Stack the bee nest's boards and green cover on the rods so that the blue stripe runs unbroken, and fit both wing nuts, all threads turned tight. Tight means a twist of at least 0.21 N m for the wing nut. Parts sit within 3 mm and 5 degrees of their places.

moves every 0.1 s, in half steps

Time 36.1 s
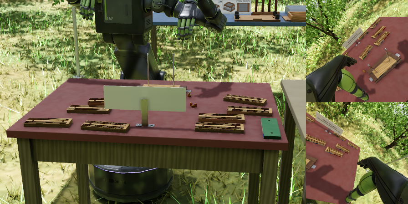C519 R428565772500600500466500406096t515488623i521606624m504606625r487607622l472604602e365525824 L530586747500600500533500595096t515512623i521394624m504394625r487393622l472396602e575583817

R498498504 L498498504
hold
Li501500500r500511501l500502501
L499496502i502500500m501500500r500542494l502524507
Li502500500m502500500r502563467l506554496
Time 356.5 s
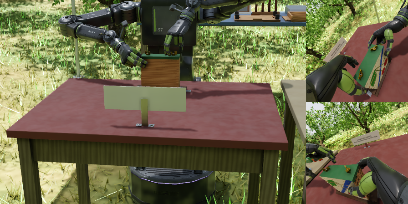C519 R485615744585550486483500401064t516506625i524585626m506585626r490542557l478541551e388584821 L518600737500600500566500575079t515500625i524405625m506407626r490460564l479461558e612542761

Rt500491500i499514500m500513500r500498506l500499504 L504470502499470497500t500502500i500499500r500500502l500500501
R499498502t500497500i500504500m500503500r500500503l500500505 L504466502499462497500r500500502l500500501
R487490505i500498500r500500502l500499504 L515476501500470500500
R471480506499500502500r500500502l501499504 L532490498500484500500
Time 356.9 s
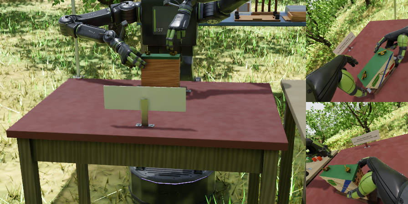C519 R484615744586550486484500401085t515497624i524597625m506597625r490540562l478540557e388583822 L520594737500600500547500588083t515502624i524404625m506404625r490460566l478461559e609536762

R454470508500500509500i500499500 L557498492500488500500e541506525
R442462509504500520500r500500502 L575498488500486500500
R436456509505502536500r500500502 L587496487500482500500
R437456510509500551500 L592498485500482500500
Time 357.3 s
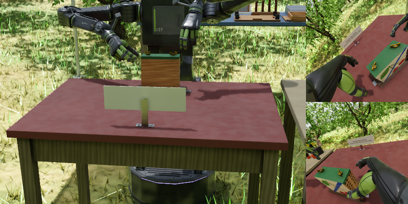C519 R471607746577563486482499402084t515497624i524596625m506596625r490540565l479539559e385572831 L535593734500600500537500593083t515502624i524404625m506404625r490460566l478461560e621540769

R442460509511498559500 L593498483500482500500
R440460509510498561500 L593498483501482498500e557528552
R440460509510500561500 L588498485501482498500
R441462507509500560500 L577496489498484499500
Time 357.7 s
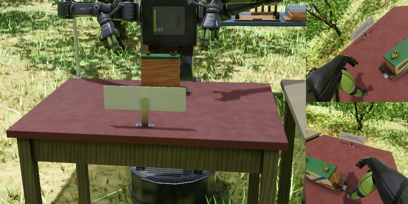C519 R456600748543590493483500401084t515497624i524596625m506596625r490540566l479539559e386565830 L555593730500600500523500597083t515502624i524404625m506404625r490460566l478461560e634547780

R444464506509500558500 L558498491498488499500
R448466506509500554500 L539498492501492498500
R459474502507500541500 L520498496
R471484499504500529500
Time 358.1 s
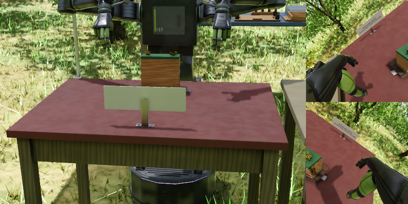C519 R444594749507600499483501401084t515497624i524596625m506596625r490540566l479539559e388558824 L565593728500600500517500599083t515502624i524404625m506404625r490460566l478461560e639552785

R484492501501500516500
L499498502
hold
R502498501
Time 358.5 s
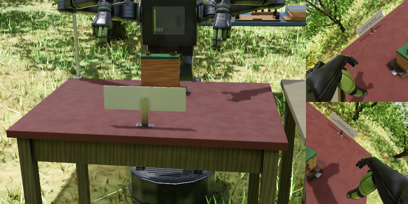C519 R441593749500600500483500401084t515497624i524596625m506596625r490540566l479539559e388558823 L565593728500600500517500599083t515502624i524404625m506404625r490460566l478461560e639552785

hold
hold
hold
L499498502
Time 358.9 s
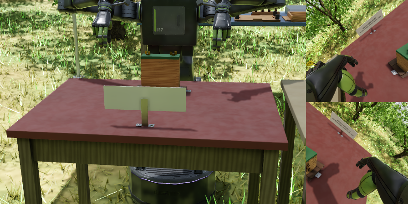C519 R441593749500600500483500401084t515497624i524596625m506596625r490540566l479539559e388557823 L565593728500600500517500599083t515502624i524404625m506404625r490460566l478461560e639552785

hold
hold
hold
